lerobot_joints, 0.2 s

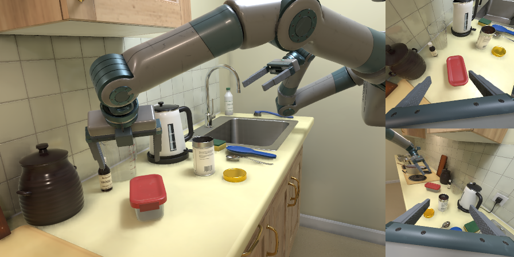R joints 58 6 -47 141 -145 99 40, 494 125 1207, 57 71 -42, 78 -63 1, 125. L joints -52 126 -9 45 17 75 -104, 623 707 1102, 42 -47 -78, -74 -67 0, 119. Torso joints 753. Camera 164 1175 1339, 49 -83 -26, -87 -49 -6
{"right_j1.pos": 58.5, "right_j2.pos": 5.8, "right_j3.pos": -47.4, "right_j4.pos": 141.0, "right_j5.pos": -145.3, "right_j6.pos": 98.7, "right_j7.pos": 40.1, "right_grip.pos": 98, "left_j1.pos": -51.7, "left_j2.pos": 125.5, "left_j3.pos": -9.3, "left_j4.pos": 44.6, "left_j5.pos": 17.4, "left_j6.pos": 75.3, "left_j7.pos": -104.0, "left_grip.pos": 93, "t1.pos": 753.1}

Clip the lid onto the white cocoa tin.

{"right_j1.pos": 64.6, "right_j2.pos": 0.3, "right_j3.pos": -60.4, "right_j4.pos": 134.6, "right_j5.pos": -148.6, "right_j6.pos": 102.5, "right_j7.pos": 52.8, "right_grip.pos": 98, "left_j1.pos": -57.4, "left_j2.pos": 124.7, "left_j3.pos": -6.9, "left_j4.pos": 30.6, "left_j5.pos": 18.6, "left_j6.pos": 86.0, "left_j7.pos": -102.3, "left_grip.pos": 93, "t1.pos": 752.6}
